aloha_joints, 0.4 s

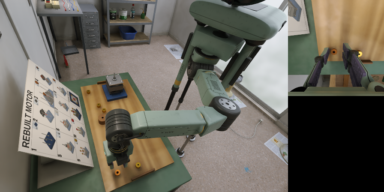R joints -42 98 87 76 83 96 77, 826 40 69, -1 0 -100, -93 37 1, 36. Torso joints 570. Base. Camera 975 207 646, -58 -42 -69, -68 72 14
[-0.737, 1.703, 1.510, 1.327, 1.446, 1.668, 1.350, 0.30, 0.570, 0.000, 0.000, 0.000]

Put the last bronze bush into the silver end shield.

[-0.731, 1.681, 1.533, 1.276, 1.475, 1.642, 1.401, 0.30, 0.570, 0.000, 0.000, 0.000]
